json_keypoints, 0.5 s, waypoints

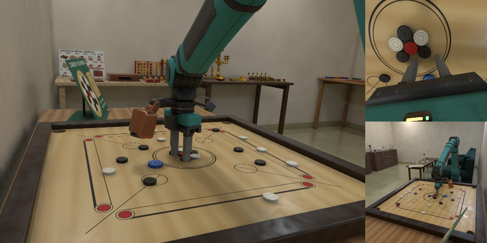R 790 -35 21, 0 0 -100, -96 -29 0, 45. Base. Camera 107 215 289, 91 -34 -23, -33 -94 5
{"arm": {"points": [790.6, -34.9, 141.3, 821.0, -25.6, 21.2, 759.3, -44.5, 21.5]}, "base": [0.0, 0.0, 0.000]}

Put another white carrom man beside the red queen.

{"arm": {"points": [757.9, 142.9, 153.2, 788.5, 152.2, 33.1, 726.8, 133.3, 33.2]}, "base": [-0.2, 0.0, 0.000]}
